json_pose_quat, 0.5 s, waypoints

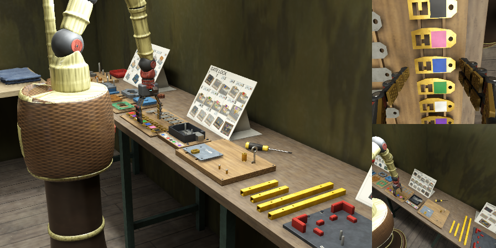R 409 261 40, 0 0 -100, -97 -25 0, 93. Base. Camera -19 -1983 801, 25 91 -33, 96 -27 -1
{"arm": {"position": [0.409, 0.261, 0.040], "rotation": [0.001, -0.792, 0.611, -0.001], "gripper": 0.093}, "base": [0.000, 0.000, 0.000]}

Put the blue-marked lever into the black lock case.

{"arm": {"position": [0.409, 0.257, 0.021], "rotation": [-0.001, -0.792, 0.611, 0.000]}}
